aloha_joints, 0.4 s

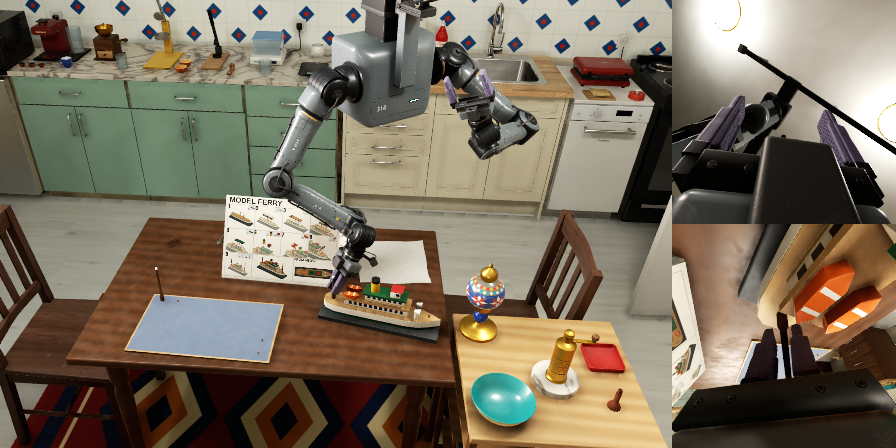R joints -6 37 -50 99 66 -93 83, 271 -361 104, -4 -48 -88, 100 -9 1, 21. L joints 51 30 -71 116 44 37 -139, 384 -10 794, -12 -45 88, 78 50 37, 94. Torso joints 617. Base. Camera 1539 -1163 1379, -70 44 -56, 53 85 1
[0.890, 0.525, -1.244, 2.032, 0.767, 0.638, -2.426, 1.00, -0.098, 0.641, -0.871, 1.730, 1.144, -1.625, 1.441, 0.22, 0.617, 0.000, 0.000, 0.000]

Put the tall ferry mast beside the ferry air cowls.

[0.890, 0.525, -1.245, 2.033, 0.768, 0.638, -2.427, 1.00, 0.012, 0.854, -1.042, 1.957, 1.124, -1.808, 1.605, 0.22, 0.617, 0.000, 0.000, 0.000]
